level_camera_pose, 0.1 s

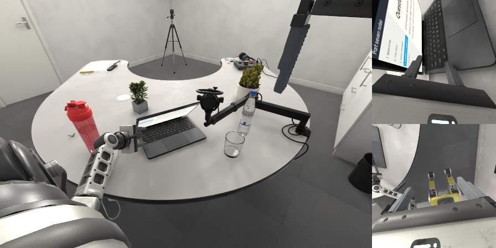R 169 88 163, 0 100 0, 77 0 -64, 110. L -195 513 575, 38 52 77, 5 81 -58, 57. Camera 570, 0 61 79, 100 0 0
R542522291500600500577500436110 L451628394538552577505581442057

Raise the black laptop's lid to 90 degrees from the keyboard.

L451630395538554575503581441057
